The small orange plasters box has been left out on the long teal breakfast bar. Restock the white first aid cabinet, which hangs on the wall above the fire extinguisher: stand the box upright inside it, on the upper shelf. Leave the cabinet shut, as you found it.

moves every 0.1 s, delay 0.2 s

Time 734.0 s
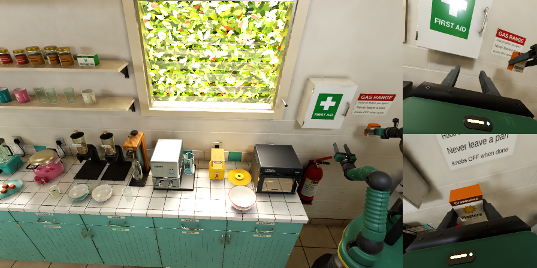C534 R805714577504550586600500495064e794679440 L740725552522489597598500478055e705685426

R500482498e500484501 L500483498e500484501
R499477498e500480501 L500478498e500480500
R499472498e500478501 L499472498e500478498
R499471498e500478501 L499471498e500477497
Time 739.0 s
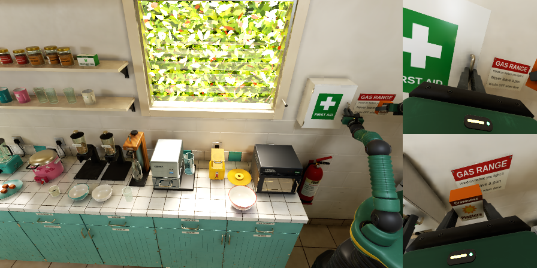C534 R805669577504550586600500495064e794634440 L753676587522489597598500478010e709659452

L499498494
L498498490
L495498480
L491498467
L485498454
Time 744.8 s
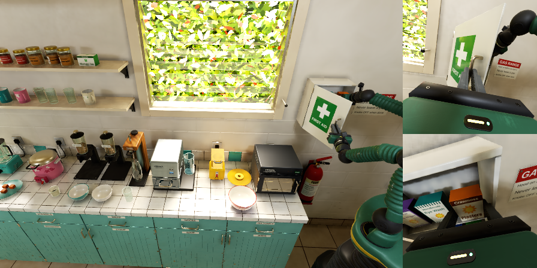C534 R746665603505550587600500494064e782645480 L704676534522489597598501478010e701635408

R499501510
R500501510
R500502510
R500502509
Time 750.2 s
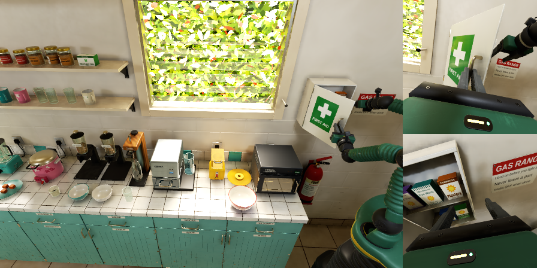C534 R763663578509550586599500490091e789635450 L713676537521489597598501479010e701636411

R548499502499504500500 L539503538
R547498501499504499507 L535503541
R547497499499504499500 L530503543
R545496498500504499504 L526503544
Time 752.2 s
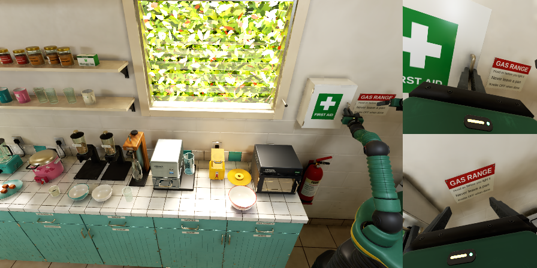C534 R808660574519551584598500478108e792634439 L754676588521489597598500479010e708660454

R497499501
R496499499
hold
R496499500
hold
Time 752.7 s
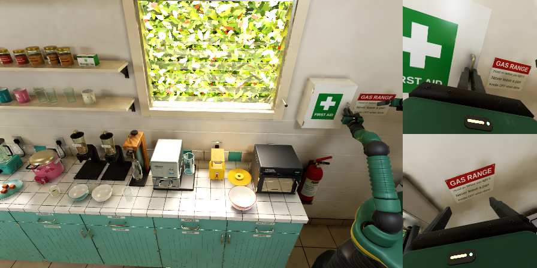C534 R808660573519551584598500478108e792634439 L754676588521489597598500479010e708661454

hold
L498500501500500500500
hold
R498499501
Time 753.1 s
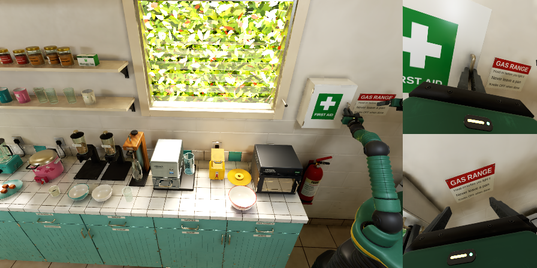C534 R808660573519551584598500478108e792634439 L754676588521489597598500479010e708661454

hold
hold
L500499499
hold
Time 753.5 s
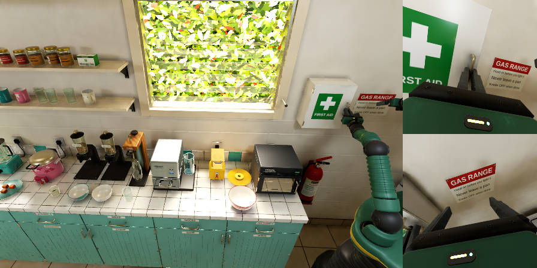C534 R807660574519551584598500478108e792634439 L754676588521489597598500478010e708660454

hold
hold
L499499500500500500540
L496502502499500500500
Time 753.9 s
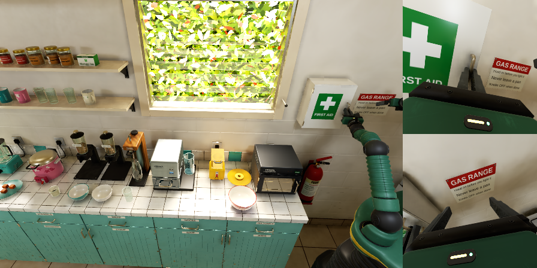C534 R807660574519551584598500478108e792634439 L754676588521489597598500479010e708660454

L494503503
hold
hold
L498498497500499500500
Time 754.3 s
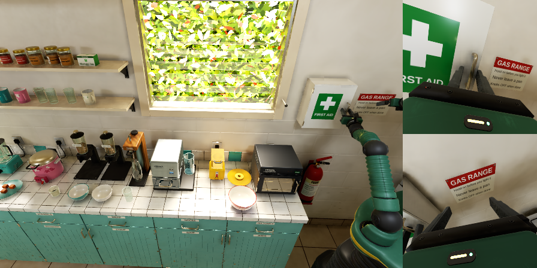C534 R808660574519551584598500478108e792634439 L753677590521490597598500479043e708661454

L498498498500499500522
L499498498500500500500
hold
hold
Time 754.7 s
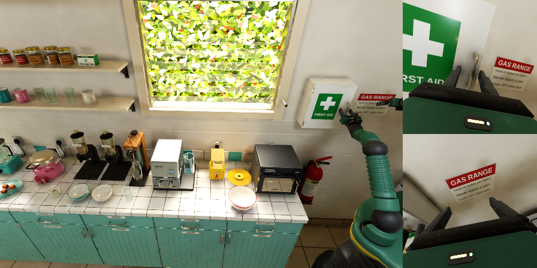C534 R807660574519551584598500478108e792634438 L752677589521490597598500479062e708660454

L498499497500500500506
L498499493
L496498488500500500503
L495497479
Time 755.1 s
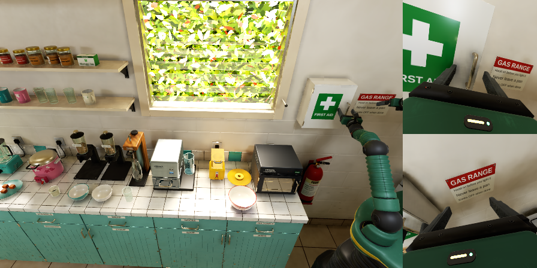C534 R808660574519551584598500478108e792634439 L752677589521490597598500479078e708660454

L494497471501500500504
L493497465
L493498463500500500500
L492498465
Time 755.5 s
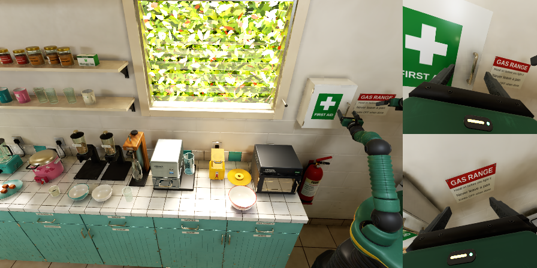C534 R807660574519551584598500478108e792634438 L750677580521490597598500479085e705653446

L493498471500500500503
L495498480
L498499488
L499499494
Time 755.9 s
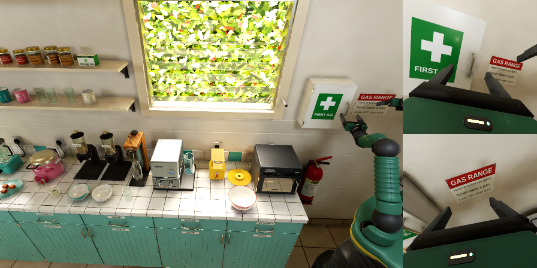C534 R807660574519551584598500478108e792634439 L748677568521490597598500479088e704647439

hold
hold
hold
hold
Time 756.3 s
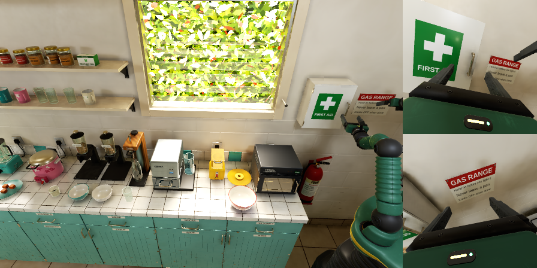C534 R807660574519551584598500478108e792634439 L747677565521490597598500479088e704646436

hold
hold
hold
hold
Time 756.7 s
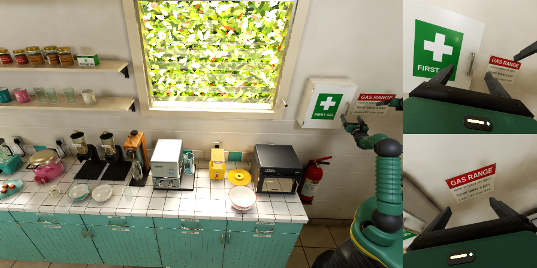C534 R807660574519551584598500478108e792634439 L747677565521490597598500479088e704646436

hold
hold
hold
hold
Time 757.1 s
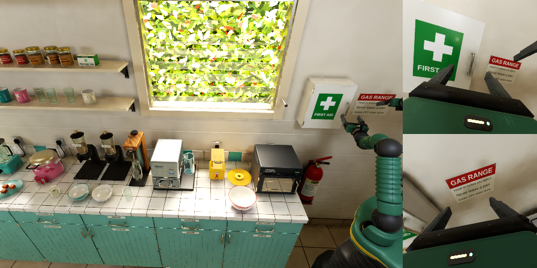C534 R807660574519551584598500478108e792634439 L747677565521490597598500479088e704646436

done
